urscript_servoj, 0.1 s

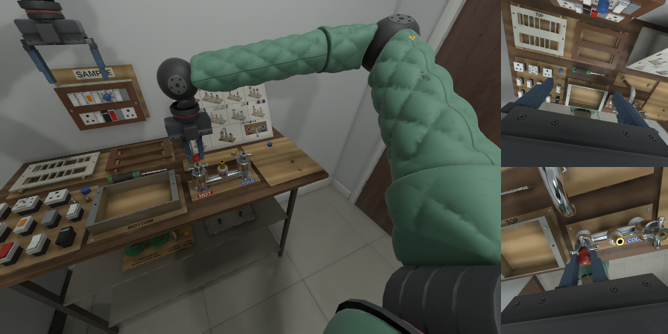R joints 115 37 -103 121 108 -82 80, 612 -58 982, 0 0 -100, 1 -100 0, 22. L joints 122 36 -104 86 -65 98 -132, 827 187 1176, 0 0 -100, 0 -100 0, 110. Torso joints 523. Base. Head -23 38. Camera 142 -33 1294, 72 -31 -62, -39 -92 0
servoj([2.0049, 0.6507, -1.8019, 2.1172, 1.8766, -1.4307, 1.3956]) # right
rq_move(205) # right
servoj([2.1339, 0.6302, -1.8107, 1.4999, -1.1366, 1.7023, -2.2974]) # left
rq_move(0) # left
set_torso([0.523])
set_base([0.000, 0.000, 0.0000])
set_head([-0.4015, 0.6632])

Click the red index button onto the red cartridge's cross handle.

servoj([1.9933, 0.6493, -1.8079, 2.1189, 1.8620, -1.4231, 1.3985]) # right
rq_move(254) # right
